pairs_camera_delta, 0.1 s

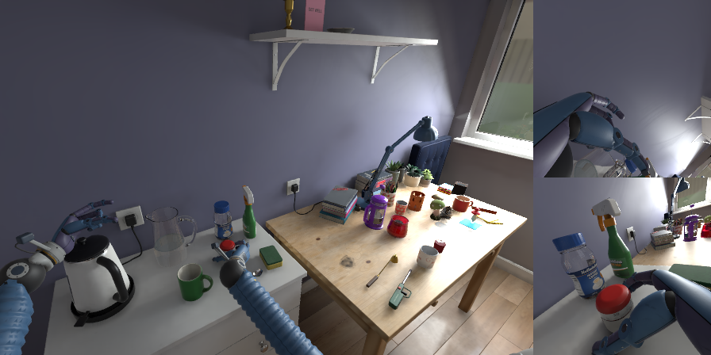R -161 302 1024, -58 21 79, 72 -32 62, 91, tips 15 -12 143, 24 94 142, 6 94 142, -9 32 70. L -460 100 749, 83 -37 42, 55 45 -70, 54, tips 15 7 141, 15 -90 142, 6 -34 80, -9 -32 71. Camera 799, 0 -90 -43

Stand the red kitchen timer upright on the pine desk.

R: position x=+0 y=+0 z=+1 grip=-1 thumb thumb_x=+0 thumb_y=+1 thumb_z=+0 index index_x=+0 index_y=-1 index_z=+0 middle middle_x=+0 middle_y=-1 middle_z=+0 ring ring_x=+0 ring_y=+0 ring_z=+0 | L: position x=+0 y=+0 z=+0 rotation rx=+0.1 ry=+0.0 rz=+0.0 grip=-1 thumb thumb_x=+0 thumb_y=+0 thumb_z=+0 index index_x=+0 index_y=+0 index_z=+0 middle middle_x=+0 middle_y=+0 middle_z=+0 ring ring_x=+0 ring_y=+0 ring_z=+0
